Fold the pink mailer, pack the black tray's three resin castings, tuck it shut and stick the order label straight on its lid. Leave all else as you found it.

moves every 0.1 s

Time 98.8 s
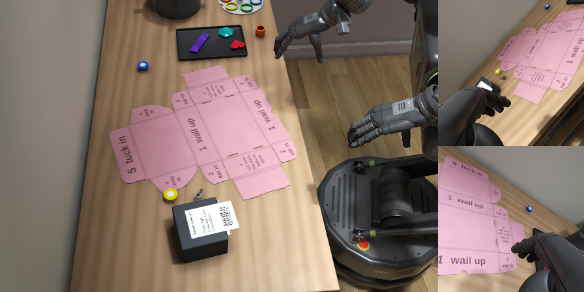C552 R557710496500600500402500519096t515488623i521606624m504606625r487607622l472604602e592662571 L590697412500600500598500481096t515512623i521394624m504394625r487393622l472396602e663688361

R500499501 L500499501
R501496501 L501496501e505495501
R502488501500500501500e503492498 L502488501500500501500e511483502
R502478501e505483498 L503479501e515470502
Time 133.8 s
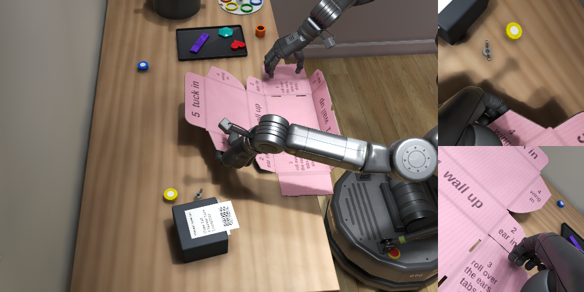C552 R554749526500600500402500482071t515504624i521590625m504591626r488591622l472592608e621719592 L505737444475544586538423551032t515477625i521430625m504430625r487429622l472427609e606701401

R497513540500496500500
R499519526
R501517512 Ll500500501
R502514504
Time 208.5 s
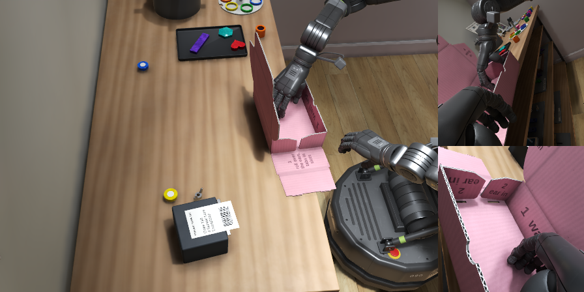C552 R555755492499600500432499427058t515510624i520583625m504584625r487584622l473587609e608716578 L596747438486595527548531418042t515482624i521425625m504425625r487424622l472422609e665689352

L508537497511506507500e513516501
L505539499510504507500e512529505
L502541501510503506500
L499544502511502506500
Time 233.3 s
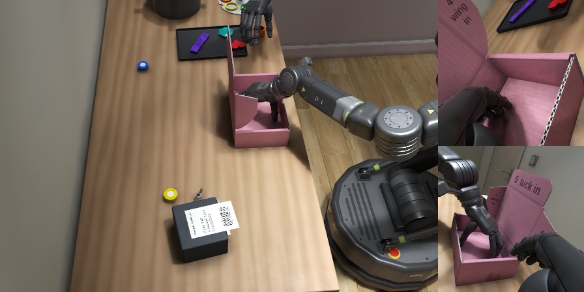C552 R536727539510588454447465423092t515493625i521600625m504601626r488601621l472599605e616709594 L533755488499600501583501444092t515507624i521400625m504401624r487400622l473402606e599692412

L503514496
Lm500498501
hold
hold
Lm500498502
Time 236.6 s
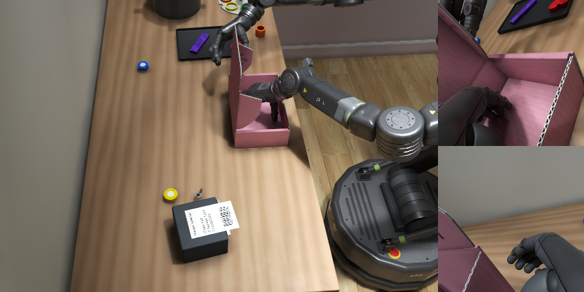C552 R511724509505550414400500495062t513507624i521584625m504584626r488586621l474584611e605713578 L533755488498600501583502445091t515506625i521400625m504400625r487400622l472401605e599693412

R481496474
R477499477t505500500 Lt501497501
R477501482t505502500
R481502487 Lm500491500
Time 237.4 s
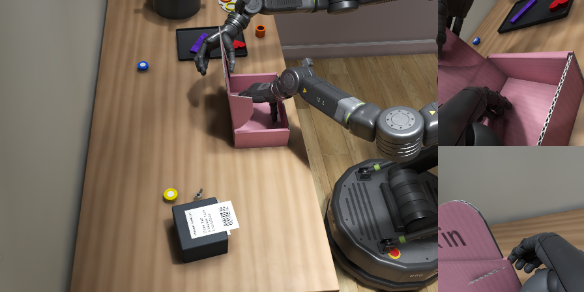C552 R501724500505550414400500494062t517506625i521584625m504584626r488585621l473584611e597708563 L533755488498600501583502445091t515505625i521400625m504399625r487400622l472401605e599692412

hold
Rt500505500 Lt501499499m500494500
R506499503t499505500 Lm500496501
R518497508 Lt500498500i500501500m500498500
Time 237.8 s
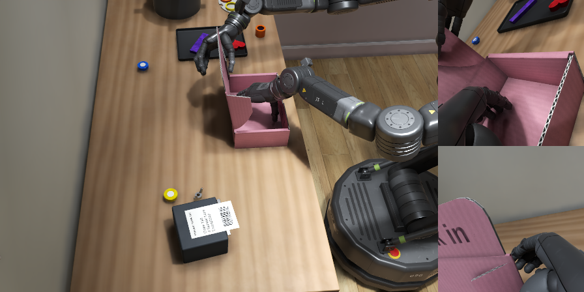C552 R501724500505550414400500494060t517509624i521584625m504584626r488586621l473584611e598708564 L532755488499600501583501445095t515507624i521400625m504393625r487400622l472401605e599692412

R526498518t499504500e519512538 Lt500493502i500503501m500504501
R528500527e523510541 Lm500505501
R521502535t499502500e521507535 Lt500495502
R512501538t499501500e516503525 Li500501500
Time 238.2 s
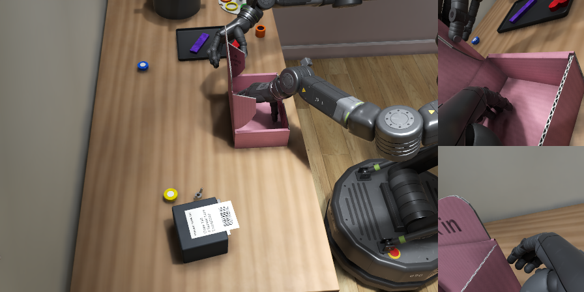C552 R511724509504550414400500495057t516512625i521584625m504584626r488585621l473584611e605712578 L532755488499600500583501445094t515507624i521402626m504394624r487400622l472401605e599692412

R503494538t499498500e509497518 Lt500493501i500501500m500505501
R496484537t500497500e502490512 Lt500489502i500503501m500506502
R495483527t500497500e499489507 Lt500486502i500505501m500507501
R497490514 Lt500487502
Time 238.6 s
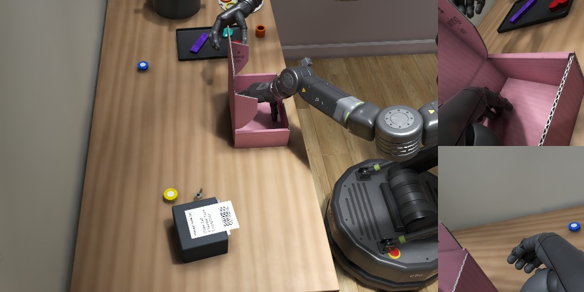C552 R510720523504550414400500495059t515510625i521584625m504584626r488585621l473584611e607710584 L532755488499600501583501445094t515507624i521402626m504394624r487400622l472401605e599692412

R499497503 Li500504500
Lt500488502m500506501
Lt500490502i500503501
R501497498t500503500i500497500m500496500r500497500 Lt500493501i500501500m500504501
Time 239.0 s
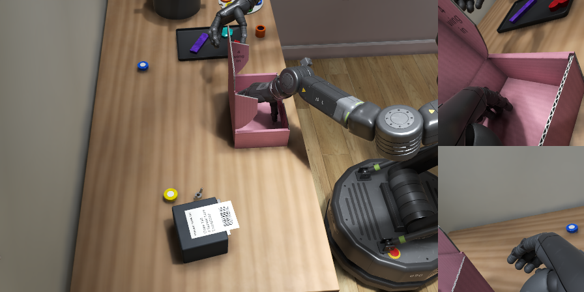C552 R510719524505550414400500495059t515510625i521584625m504584626r488585621l473584611e607709584 L532755488499600501583501445093t515507624i521403626m504395624r487400622l472401605e599692412

R506487498t500509500i500491500m500491500r500491500l499498499 Lt500495501i499500500
R512474498501500500500t500512500i500488500m500488500r500488500l499495499 Li500499500
R518460498505499501500t500511500i500488500m500487500r500488500 Lt500496501m501503501
R521451495510497501500t500510500i500495500m500494500r500490500l500493499 Lt500497501
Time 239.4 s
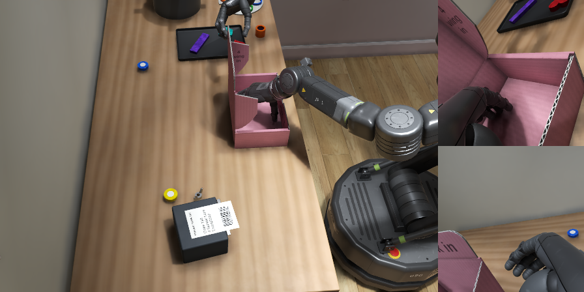C552 R515708523505554416400500494034t515521625i521571625m504571626r488572621l473579610e609706588 L532755488499600501583501445093t515507624i521402626m503395624r487400622l472401605e599692412

R522446491517496502500t500503500i500495500m500495500r500495500l500490499 Li500499500
R518447485522495502500t500503500r500497500l500495500 Lt500496501
R508452473524495502500t500503499m500497499l500495500 Lt500494501i500501500m500504501
R498458460524494502500t501510498i500494499m500496499 Lt500492501i500502500
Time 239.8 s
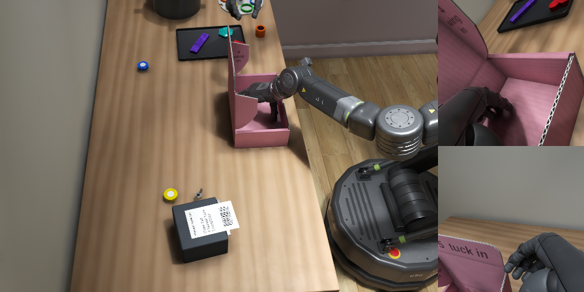C552 R521690517508575434401500488026t515526624i521568625m504567625r488568621l473571609e604692589 L532755488499600500583501445093t515507624i521402626m504395624r487400622l472401605e599692412

R489465451524495502500t500501500i500499500m501500500 Lt500491501
R485471448524495502500m500501500e468449443
R482483446522496502500e474454438 Lt500493501i500501500
R480496448519496502500m500501500 Lt500495501
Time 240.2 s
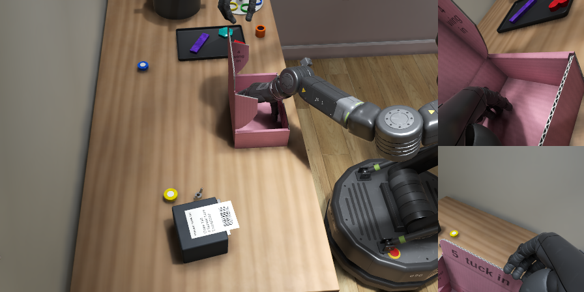C552 R515681499509591460402502482025t515527624i521567625m504567625r488568621l473570609e592673568 L532755488499600501583501445093t515507624i521402626m504395624r487400622l472401605e599692412

R480516457 Lt500496501i500499500m500503501
R482530472504499501500 Lt500497501
R489537487
R496530496 Lt500498501
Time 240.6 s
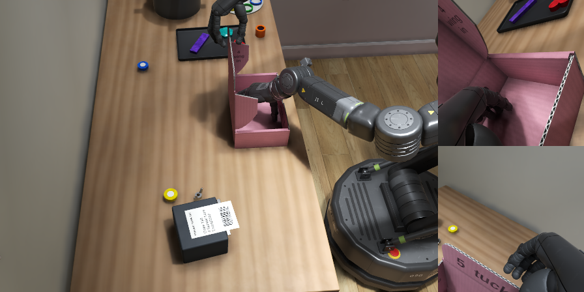C552 R509692489509594467402503480025t515527624i521567625m504567625r488568621l473570609e588672553 L532755488499600501583501444094t515507624i521402626m504395624r487400622l472401605e599692412

R500517500
R501506500
Lt500496501
Lt500493501i500501500m500504501
R500500500t500501500 Lt500490501i500504500r500504500l500501501
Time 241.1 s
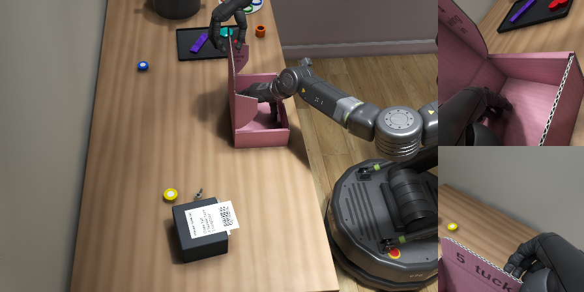C552 R509695489509594466402502480025t515527624i521567625m504567625r488568621l473570609e588675554 L532755488499600501583501444093t515507625i521402626m504395624r487400622l472401605e599692412

Rt500505500i500495500m500495500r500495500l500495500 L504505496t500481502i500510501m500507502r500506500l500503501
L505491496t501469501i500516501m501511502
Rt500505500i500495500m500495500r500495500l500495500 L506472497t501464501i499518502m501513502
Rt500505500i500495500m500495500r500495500l500495500 L506451500t501472497i499513500m500509500r500502500l500502501e498473491
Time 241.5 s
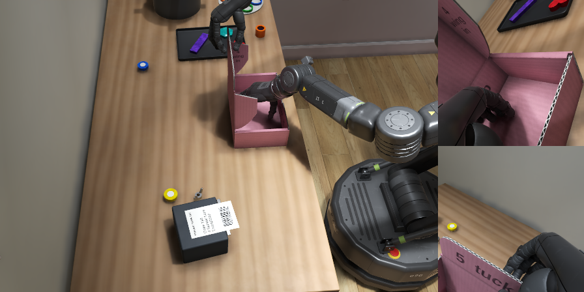C552 R509695489509594466402502480016t515531624i521562625m504563625r488563621l473565609e588676554 L533752487500600500583500445056t516481626i521416627m504405626r487405622l472404606e599691410

Rt500504500i500495500m500495500r500495500l500495500 L509445498504496501500t502475492i500518497m500520498r500507500l500506503e500471486
Rt500504500i500495500m500495500r500495500l500495500 L511454495508491502500t499518499i501496498m500509499r500510500l500509503
Rt500505500i500494500m500495500r500495500l500495500 L508475495507492501500m500504500r500508500
Rt500505500i500494500m500495500r500495500l500495500 L504491497
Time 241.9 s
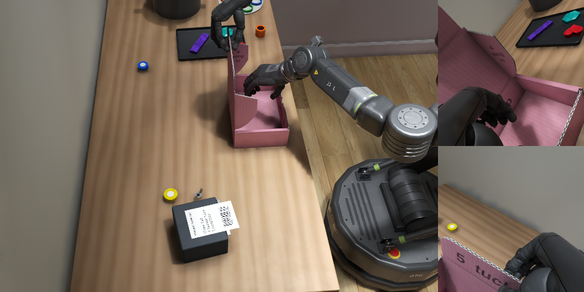C552 R509695489509594466402502480005t515536625i521557626m504557625r488557622l473559609e589675555 L536735486498600507587505452047t516481624i521420625m504417625r487414622l473413609e600682404

Rt500505500i500494500m500495500r500495500l500495500
Rt500503499i500497499m500499500r500494500l500494500 L500500500500500500500
Rt501514494i500492496m500498498r500495500l500495500
Rt502525488i499487493m500495496 L501499500
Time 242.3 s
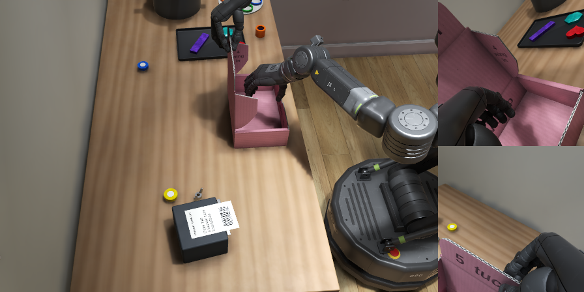C552 R509695489509594466402502480000t516539624i521554626m504553625r488551622l473552610e589675555 L536735486498600507588505452060t515490624i521416625m504416625r487415622l473413609e600682403

R502498500t503530485i499483492m500494496 L505496497503497501500
R502498499t503528486r501495498 L514488489510488502500
Rr501494497 L522483481517480503500
Rm501495498l500498499 L525484477519477503500
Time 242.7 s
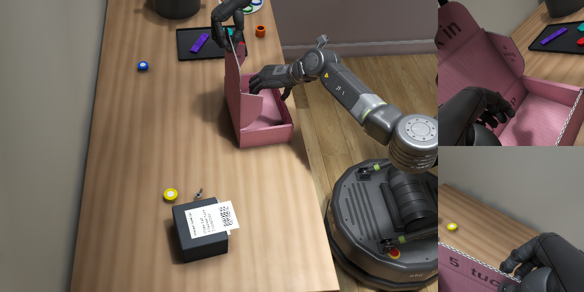C552 R509695489509594466402502480000t518539624i528551625m504552624r488551622l473551610e589675555 L540731483494598518593512466060t515491624i521416625m504416625r487415622l473413609e604684396

Rt500529486 L522489475519478503500
Ri492485493l501499499 L517494473518478503500
L512498470518478503500
Ri492484492m500496498 L508501469518478503500e527522474
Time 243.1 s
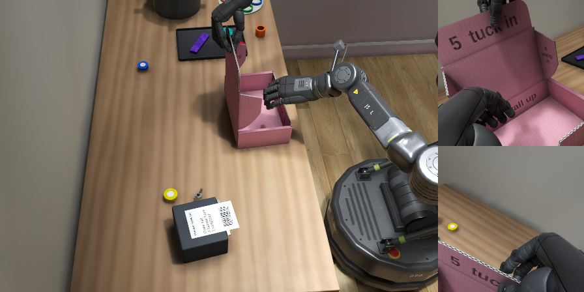C552 R509695488509594466402502480000t518539624i528551625m504552624r488550622l474550609e589675555 L546728473481591538598521499060t515491624i521416625m504416625r487415622l473413609e614693383

L506502468518479503500e527521477
Ri494483491l499500500 L506502469518479503500e527521480
Ri499483492l499501500 L504504467516481503500e527520482
L497507464512486502500e525512482
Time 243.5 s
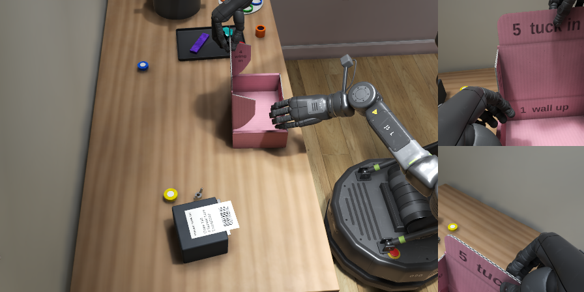C552 R509695488509594466402502480000t515541624i519554625m504552624r488549621l473550608e589675555 L548729461465579551593522531060t515491624i521416625m504416625r487415622l473413609e624701374

L488511466507492501500e519506486
L480513478503496501500e507504496
L479513492
L487513500
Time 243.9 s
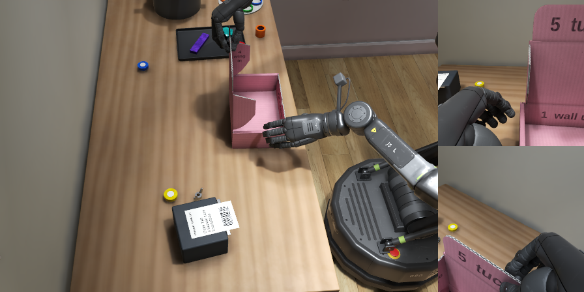C552 R509695488509594466402502480000t516541624i521554625m504552624r488549621l473551608e589675555 L541733452460575553590521539060t515491624i521416625m504416625r487415622l473413609e629703371

L496512501
L501511501
L502509501
L501507501
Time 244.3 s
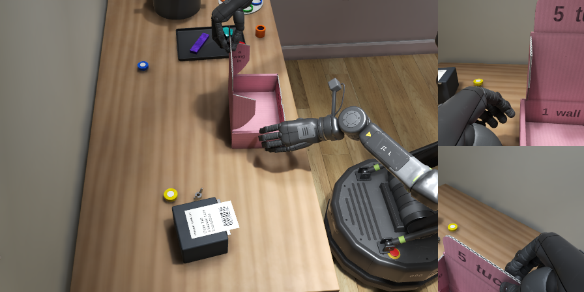C552 R509695488509594466402502480000t516541624i521554625m504552624r488549621l473551608e589675555 L540737452459575553590521539059t517490624i521416625m504416625r487415622l473413609e629705372

hold
Lt496501500
Lt494502500
hold
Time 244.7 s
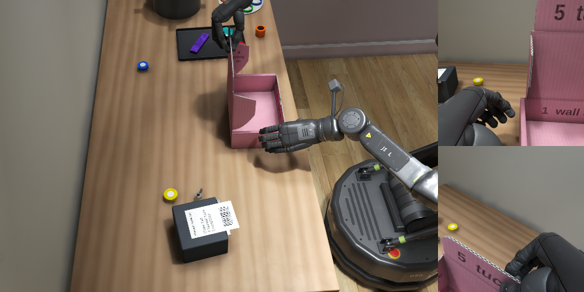C552 R509695488509594466402502480000t516541624i521554625m504552624r488549621l473551608e589675554 L540737452460574553590520539059t519489624i521416625m504416625r487415622l473413609e629705372

Lt493503500
Lt492503500
R502498502 Lt491503500
hold
Lt490503499
Lt490503499
Lt490503499
Lt490504499
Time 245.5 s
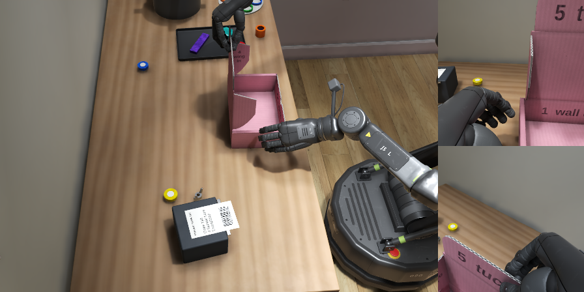C552 R510695489509594466402502480000t516541624i521554625m504552624r488549621l473551608e589675555 L540737452460574554590520539059t517490624i521416625m504416625r487415622l473413609e629705373

L501501500t489504499
L501494500
L498492499499501500500t489504499
Rt502527487i499481492 L493494498499503500500
